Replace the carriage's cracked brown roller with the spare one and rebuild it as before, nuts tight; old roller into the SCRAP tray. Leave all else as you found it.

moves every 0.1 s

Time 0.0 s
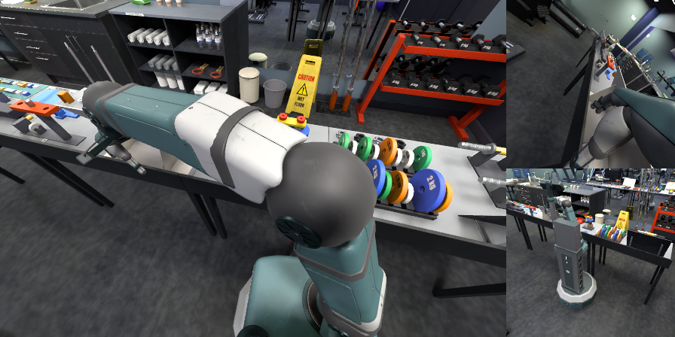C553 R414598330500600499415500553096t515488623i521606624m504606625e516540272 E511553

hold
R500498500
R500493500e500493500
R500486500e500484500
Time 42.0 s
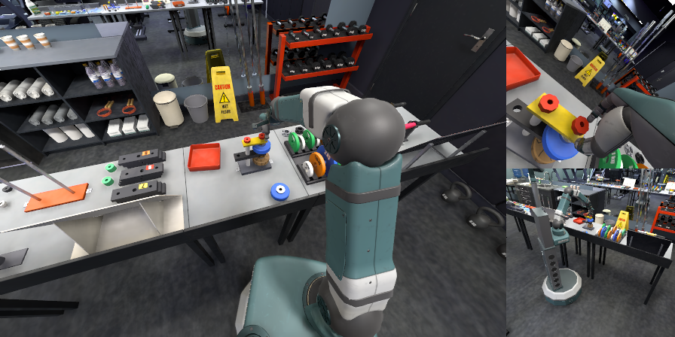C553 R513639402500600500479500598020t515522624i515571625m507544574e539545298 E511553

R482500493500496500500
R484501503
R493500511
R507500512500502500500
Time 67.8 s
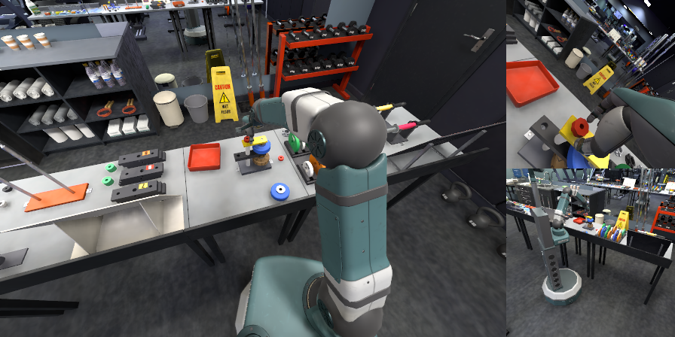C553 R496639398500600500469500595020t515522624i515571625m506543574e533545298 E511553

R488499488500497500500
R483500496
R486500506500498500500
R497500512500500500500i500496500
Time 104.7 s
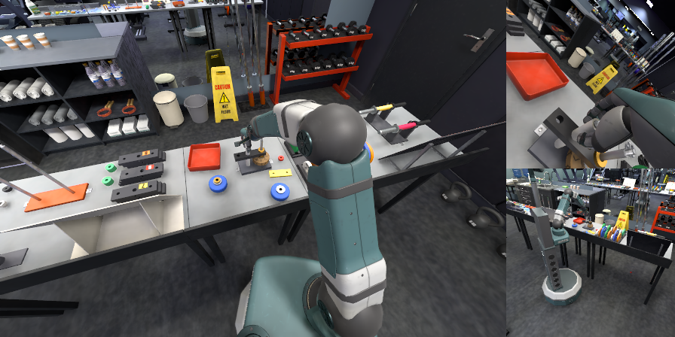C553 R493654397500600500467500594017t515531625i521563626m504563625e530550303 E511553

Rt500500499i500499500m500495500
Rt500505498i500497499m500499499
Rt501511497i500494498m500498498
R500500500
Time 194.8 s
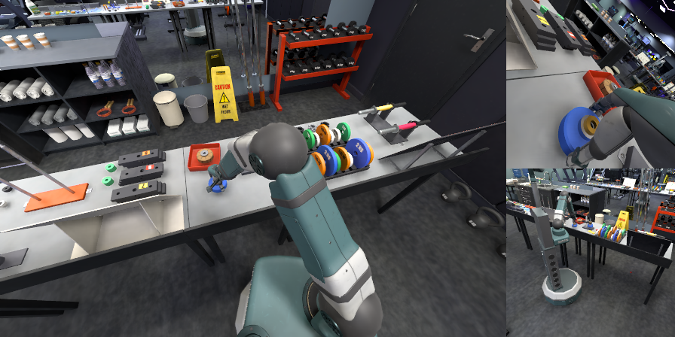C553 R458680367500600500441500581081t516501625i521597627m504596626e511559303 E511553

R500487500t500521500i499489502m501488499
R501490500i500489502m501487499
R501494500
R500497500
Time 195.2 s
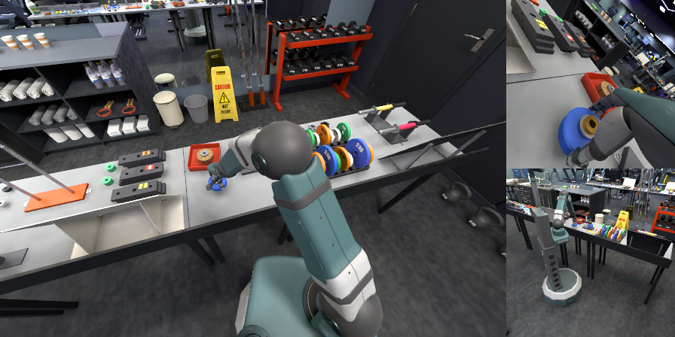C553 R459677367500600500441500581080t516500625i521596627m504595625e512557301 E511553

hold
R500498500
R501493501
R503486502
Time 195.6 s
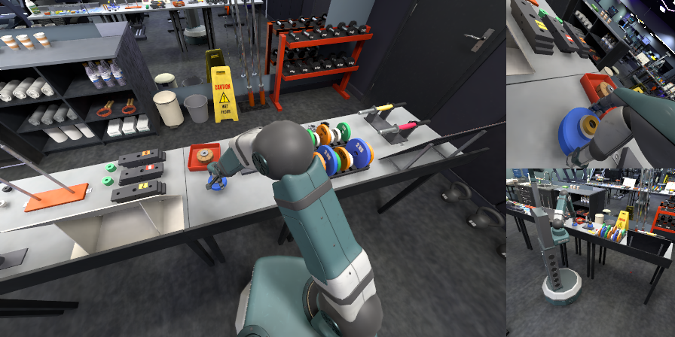C553 R459676367500600500441500581080t516500625i521596627m504595625e512556301 E511553

R508478505500502500500
R514473509500503500500
R519469512500504500500
R523467514500505500500
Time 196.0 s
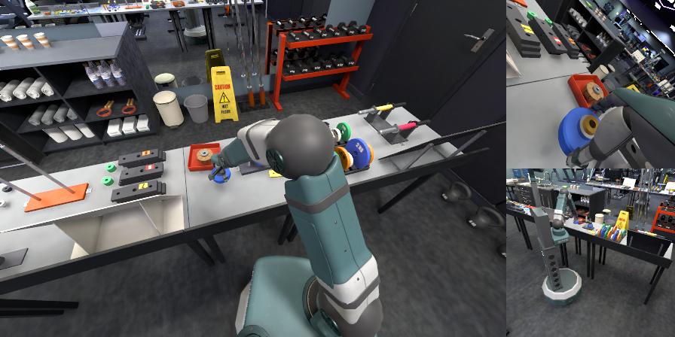C553 R465664371500600500445500584080t516500625i521596627m504595625e518551298 E511553

R524466516500506500500
R524466517500506500500
R524466516500505500500
R525467516500505500500
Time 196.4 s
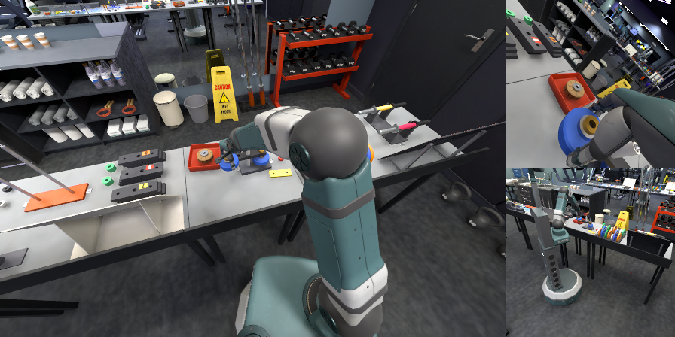C553 R475650378500600500452500588080t516500625i521596627m504595625e525545293 E511553

R525466516500505500500
R525466517500505500500
R525467517500506500500
R526469517500506500500
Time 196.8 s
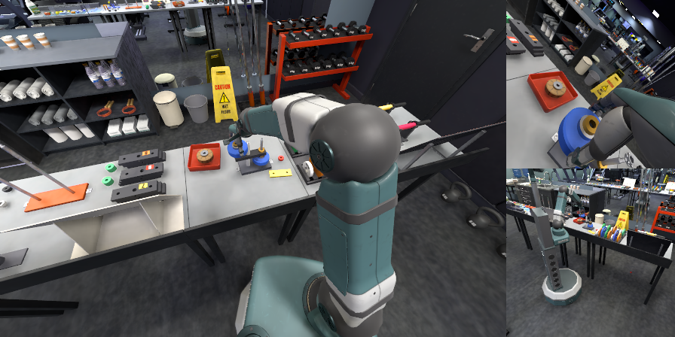C553 R485637385500600500460500592080t516500625i521596627m504595625e531542290 E511553

R529473519500506500500
R532478521500507500500
R535487522500507500500
R536493523500507500500
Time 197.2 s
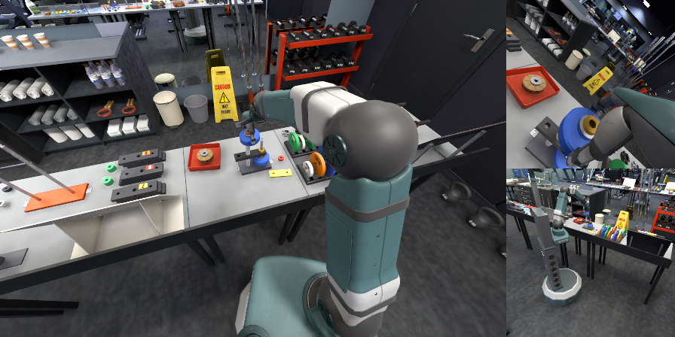C553 R498630394500600500469500595080t516500625i521596627m504595625e535541291 E511553

R533498522500507500500
R530500519500506500500t499521500i499491501
R522503513501504500500
R513506508501502500500
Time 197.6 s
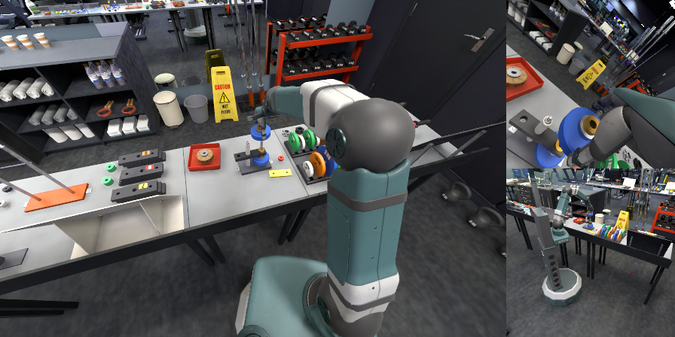C553 R509631401500600500477500597080t515500625i521596627m504595625e538543295 E511553

R506505504
R503501501
R502499500500500500500
R501498499
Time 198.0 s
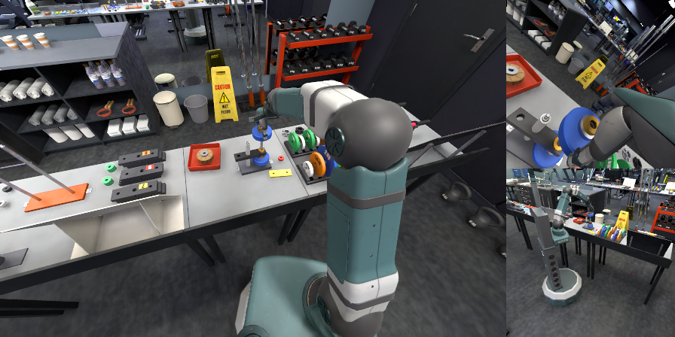C553 R510632402500600500477500597080t515500625i521596627m504595625e538543296 E511553

hold
R500500499
R499502499
R499504499
R500504499
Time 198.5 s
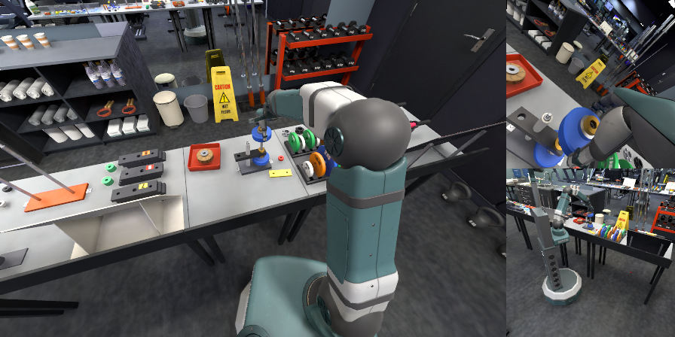C553 R509633401500600500477500597080t515500625i521596627m504595625e538544296 E511553

R500504499
R500504499
R500504500
R501503500
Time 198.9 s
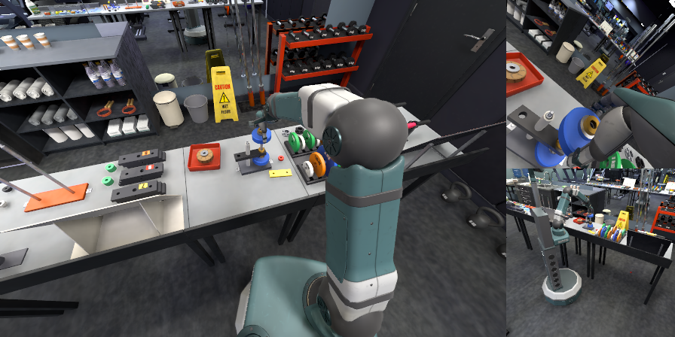C553 R509636401500600500477500597080t515500625i521596627m504595625e538544297 E511553

R501503500
R500503499
R500503499
R500503500
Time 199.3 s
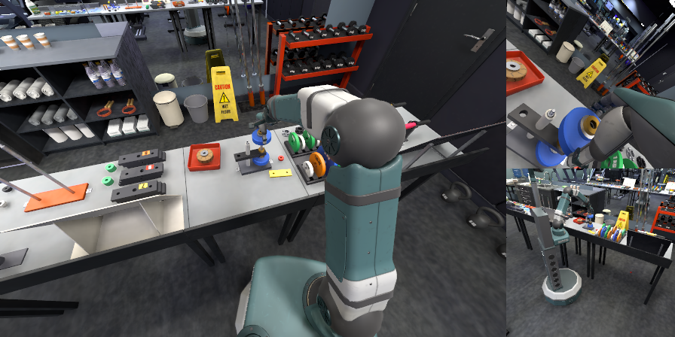C553 R509638401500600500477500597080t515500625i521596627m504595625e538545297 E511553

R500504500
R500504500
hold
hold
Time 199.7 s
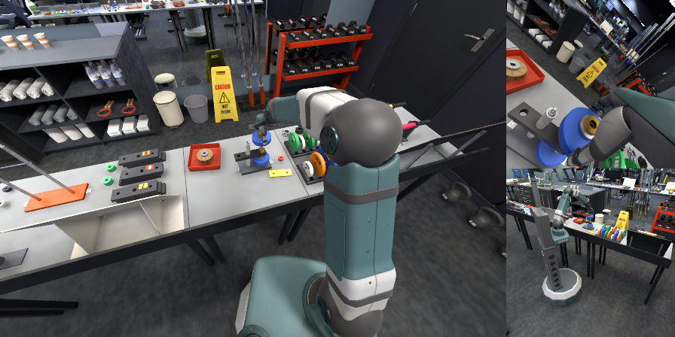C553 R509639401500600500477500597080t515500625i521596627m504595625e538545298 E511553

hold
R501508500
R501517500
R501523499
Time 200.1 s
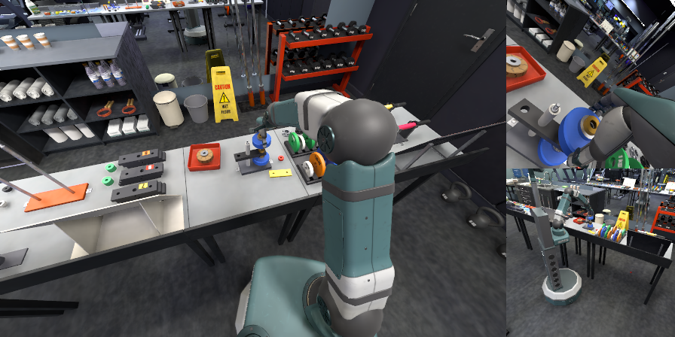C553 R510644402500600500477500597080t515500625i521596627m504595625e537546300 E511553

R500523499
R500519499
R500514500t501515501i500493502m500491500
R499507499t501505501i500498501m500497500
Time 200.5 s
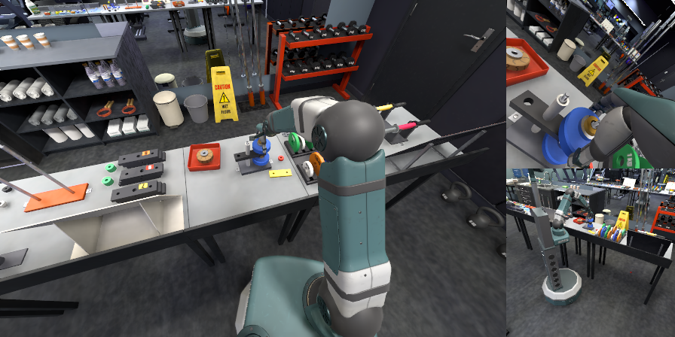C553 R510652401500600500477500597081t514500625i521597627m503595626e536549303 E511553

Rt500499500i500501500m500501500
Rt500497500i500502499m500503500
Rt500495500i500503499m500505500
Rt501492499i500506498m501508500
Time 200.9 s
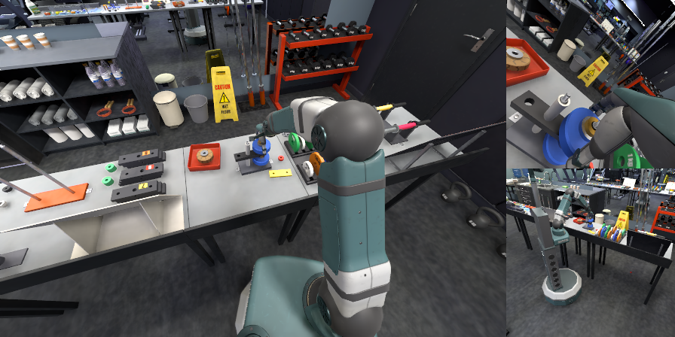C553 R509652401500600500477500597089t514495625i521598627m503600626e536549304 E511553

Ri500509498m501506500
R501500500i501509497
Ri500504499
Ri500499501
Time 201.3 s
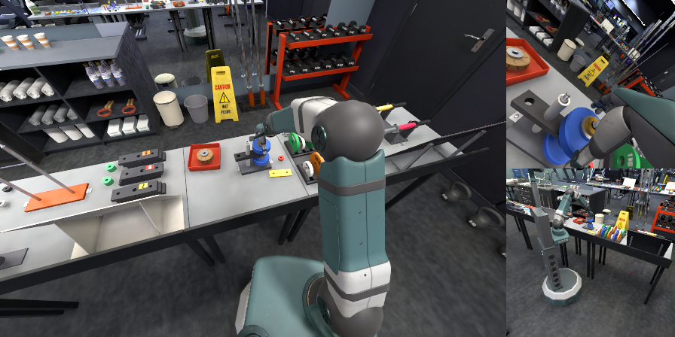C553 R510652401500600500477500597096t514490624i521607624m504604626e536549304 E511553

Rt501499500
hold
hold
R501490500
R501480500t500506501i500494501m500495500
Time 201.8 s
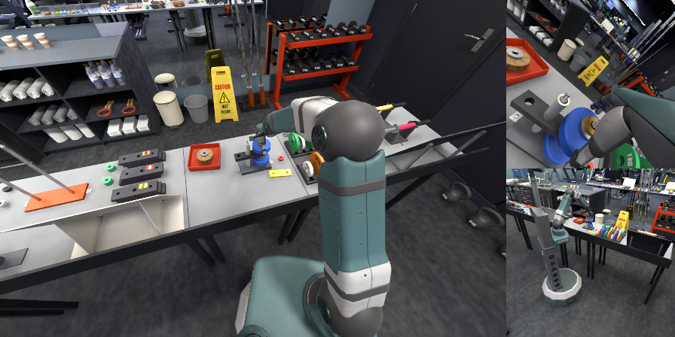C553 R510651401500600500477500597096t515489624i521604625m504604626e537549303 E511553

R504471497500501500500t500512501i500486501m500489500
R510468494t500513501i500487500m500489500
R522475487500503500500i500491499m500489499
R533486480500506500500i500490500m500489500
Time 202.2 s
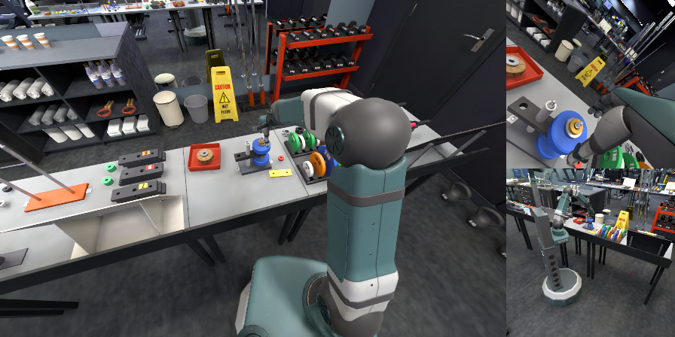C553 R514639399500600500480500598072t516504626i521588625m504592625e540543296 E511553

R538502477499507500500t500503498i500495500m500489500
R538516477499507500500t500507499i500495500m500495500
R529533484500505500500t500499500i500499500m500499500
R519546490500503500500t500505500i500494500m500497500
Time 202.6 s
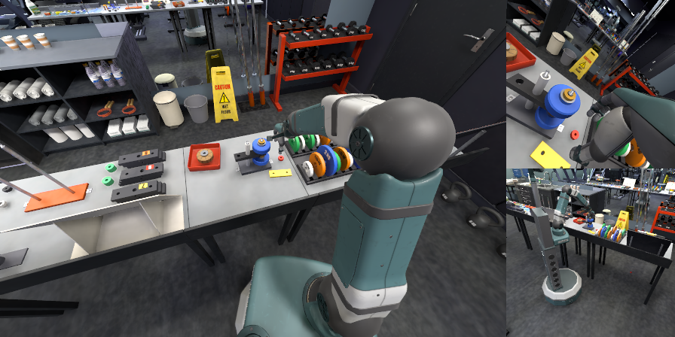C553 R529645390499600501489499599060t516508625i521582625m504583625e544540291 E511553

R512553494499502499500i500499500m500498500
R510554495t500504500
R510553495500502500500t500502500i500499500m500499500
R508548496i500501500m500501500
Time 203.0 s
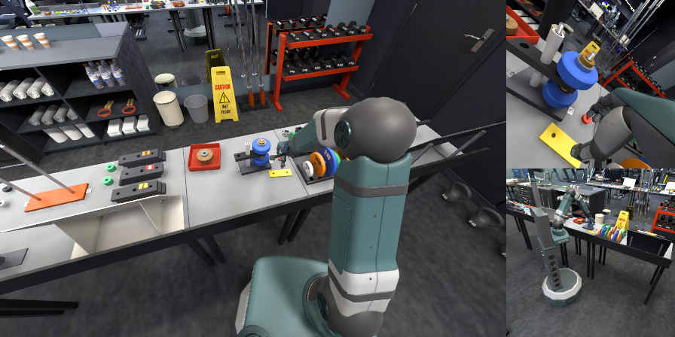C553 R533668387500600500492500600054t516511625i521580625m504581625e544547303 E511553

R505538496m500501500
R503526498
R501513499
R501504500
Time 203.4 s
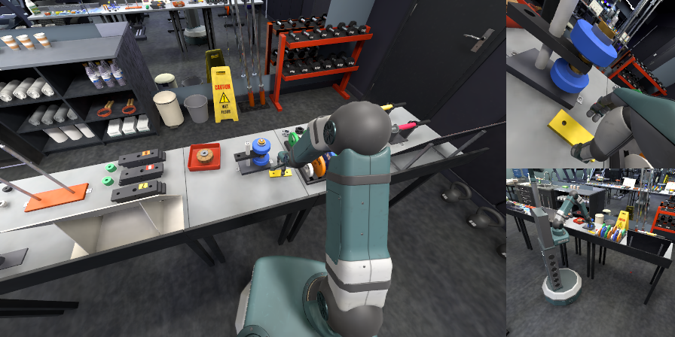C553 R534680386500600500492500600054t516512625i521581625m504582625e544553310 E511553

hold
hold
R500505500500499500500
R500511499500498499500
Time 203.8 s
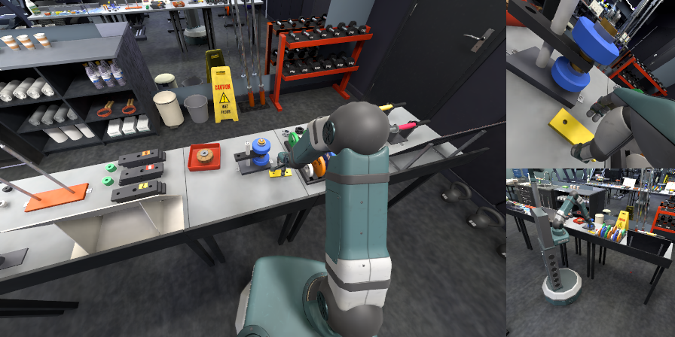C553 R534681386501600500492500600054t516512625i521581625m504582625e544554311 E511553

R500514499
R500514500
R500512500
R500508500
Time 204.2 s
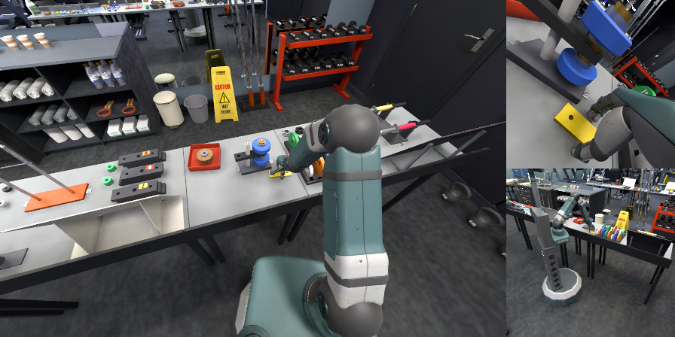C553 R534687386501600500491500600054t516512625i521581625m504582625e544557314 E511553

R501505499
hold
R500501500500500500500
R500501500t499505500i500495500m500495500
hold
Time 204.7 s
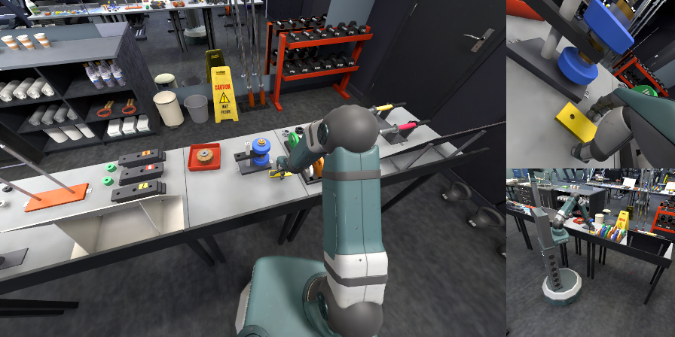C553 R534687386501600500491500600053t515512625i521580625m504581625e544558315 E511553

Rt500505500i500495500m500495500
Rt500505500i500495500m500495500
Ri500495500m500495500
Rt500505500i500495500m500495500
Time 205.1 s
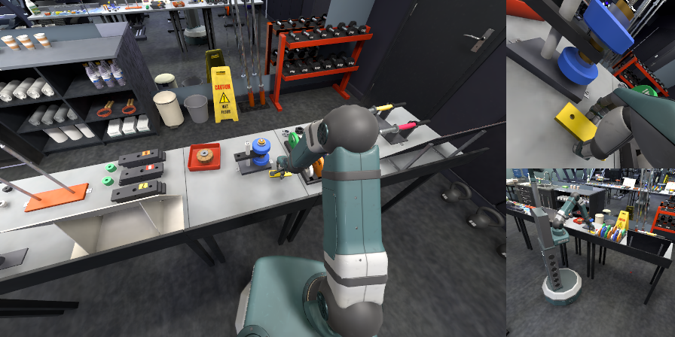C553 R534687386501600500491500600042t515517625i521575626m504574625e544558315 E511553

Rt500505500i500495500m500501500
Rt500506500i500494500
Rt500501500i500494500
Rt500505499i500497499m500497499
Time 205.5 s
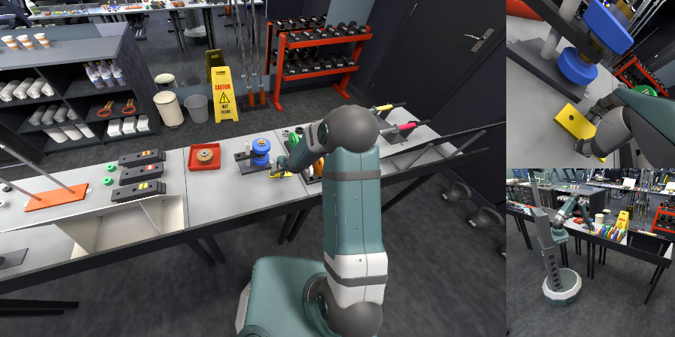C553 R534687386501600500491500600039t515519625i521571626m504575625e544558315 E511553

Rt501511498i500494498m500494499
Rt501515497i500492498m500494499
Ri500491498
Rt501515497i500491498m500495499
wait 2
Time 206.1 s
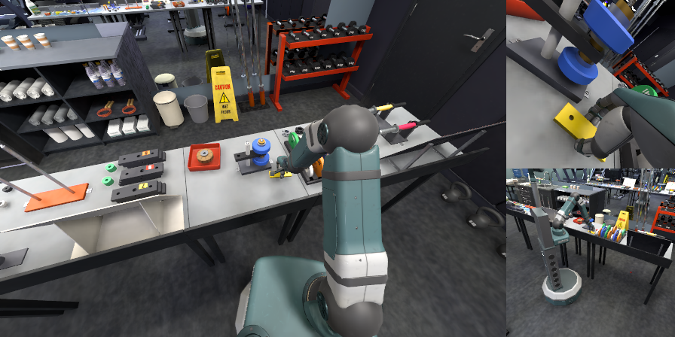C553 R534687386501600500491500600035t515521624i521571625m504571625e544558315 E511553

R500493500
R500483500
R499469500
R498457501
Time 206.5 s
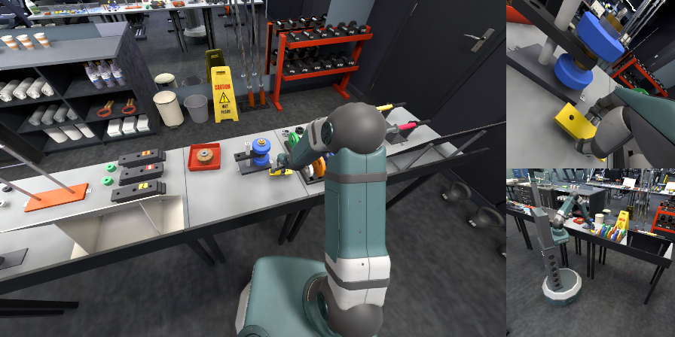C553 R534680386501600500491500600035t515521624i522571625m504571625e544554310 E511553

R498451501500499500500
R497449501
R497449501
R497448502
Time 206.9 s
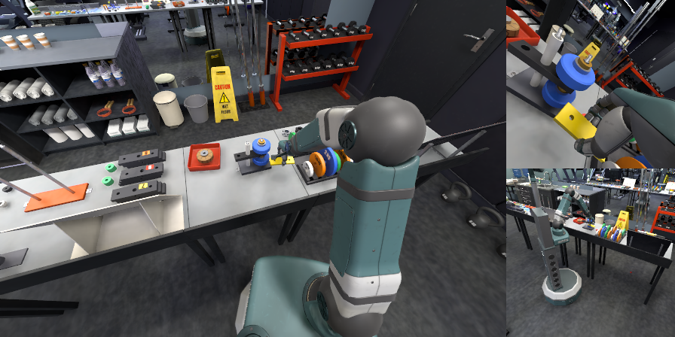C553 R533659387501600500490500599035t515521624i522571625m504571625e545543297 E511553

R496449502500499500500
R492451503500498500500
R481460508500496500500
R470472513500495500500
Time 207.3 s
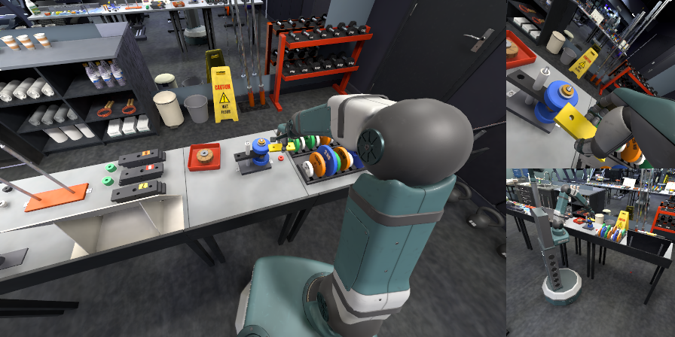C553 R529639389501600501487500599035t515521624i522571625m504571625e544538287 E511553

R460487517499493501500
R454496519500493501500
R454500519500493501500
R458501517500494501500
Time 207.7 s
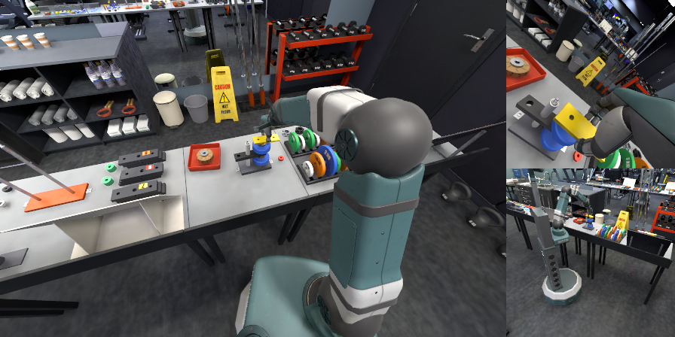C553 R512636396501600500477500597035t515521624i522571625m504571625e539542293 E511553

R468505512500495501500
R480508506500497500500
R491506503t502514497
R496502501
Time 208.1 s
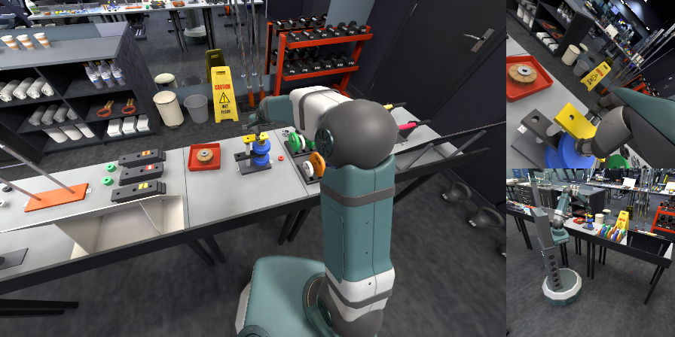C553 R502638400501600499472501596035t515521624i522571625m504571625e535545298 E511553

hold
R500500499501500500500
hold
hold
